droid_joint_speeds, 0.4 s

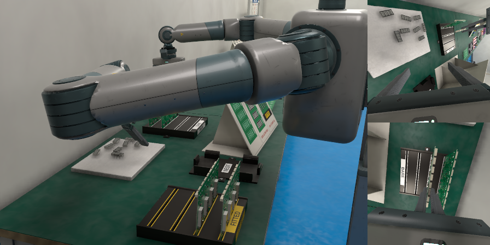R joints 92 43 -97 73 -86 88 -70, 703 -372 126, -6 -1 -100, 98 16 -6, 12. L joints 78 44 -86 114 -81 48 -116, 550 27 144, 1 -71 -71, 2 -71 71, 128. Torso joints 668. Base. Camera -68 1005 516, 44 -85 -30, -89 -46 1

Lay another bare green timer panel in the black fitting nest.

[0.04, 0.00, 0.01, -0.01, 0.01, 0.04, -0.01, 1.00, 0.00, 0.00, 0.00, 0.00, 0.00, 0.00, 0.00, 0.00, 0.000, 0.000, 0.000, 0.000]
